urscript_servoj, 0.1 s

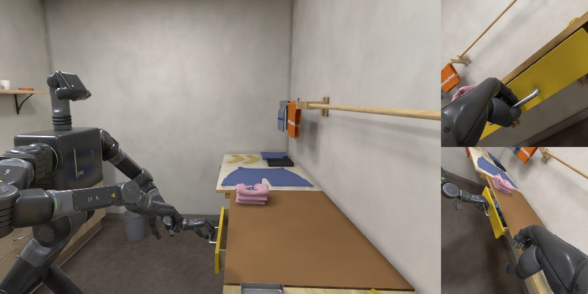R joints 83 65 -96 123 63 -35 23, 427 -161 952, 12 13 -98, 69 70 18, 43, tips 15 18 125, 21 76 125, 3 75 126, -13 76 122, -27 78 110. L joints 28 37 -72 75 -67 -47 129, 547 231 721, 71 0 -71, -71 1 -71, 0, tips 16 -37 123, 20 -50 124, 5 -50 123, -12 -53 121, -28 -53 109. Torso joints 322. Base. Camera 661 -982 1390, -5 98 -18, 100 5 -1
servoj([1.4548, 1.1420, -1.6803, 2.1485, 1.0951, -0.6184, 0.4077]) # right
rq_move(142) # right
set_thumb([0.015, 0.018, 0.125]) # right
set_index([0.021, 0.076, 0.125]) # right
set_middle([0.003, 0.075, 0.126]) # right
set_ring([-0.013, 0.076, 0.122]) # right
set_little([-0.027, 0.078, 0.110]) # right
servoj([0.4964, 0.6498, -1.2639, 1.3035, -1.1745, -0.8143, 2.2458]) # left
rq_move(255) # left
set_thumb([0.016, -0.037, 0.123]) # left
set_index([0.020, -0.050, 0.124]) # left
set_middle([0.005, -0.050, 0.123]) # left
set_ring([-0.012, -0.053, 0.121]) # left
set_little([-0.028, -0.053, 0.109]) # left
set_torso([0.322])
set_base([0.000, 0.000, 0.0000])

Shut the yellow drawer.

set_middle([0.004, 0.075, 0.125]) # right
servoj([0.5285, 0.6191, -1.2544, 1.2404, -1.1788, -0.7766, 2.2648]) # left
set_thumb([0.017, -0.052, 0.117]) # left
set_index([0.020, -0.046, 0.122]) # left
set_middle([0.005, -0.049, 0.123]) # left
set_little([-0.028, -0.052, 0.109]) # left
set_base([0.000, 0.000, 0.0003])
